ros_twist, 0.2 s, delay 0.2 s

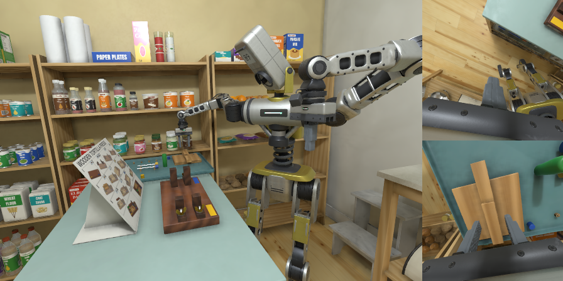R -52 -670 115, 0 1 -100, 77 -64 -1, 48. L 379 200 287, 0 0 -100, -48 -88 0, 0. Base. Camera 1028 321 439, -80 -57 -20, -57 82 -4

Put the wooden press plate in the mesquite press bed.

right_twist: {linear: {x: -0.001, y: -0.001, z: -0.023}, angular: {x: 0.00, y: 0.00, z: 0.00}}
right_gripper: {position: 0.048}
left_twist: {linear: {x: 0.000, y: 0.000, z: 0.000}, angular: {x: 0.00, y: 0.00, z: 0.00}}
left_gripper: {position: 0.000}
cmd_vel: {linear: {x: 0.000, y: 0.000}, angular: {z: 0.00}}
